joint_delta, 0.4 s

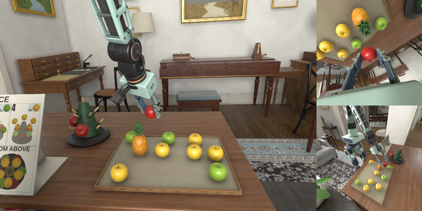R joints 43 40 19 113 -10 -5 3, 592 -230 165, 58 -9 -81, 36 92 16, 50. Torso joints 423. Base. Camera -77 -361 417, 93 14 -33, 14 -99 -5

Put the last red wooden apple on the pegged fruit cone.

R365550466360572658565492
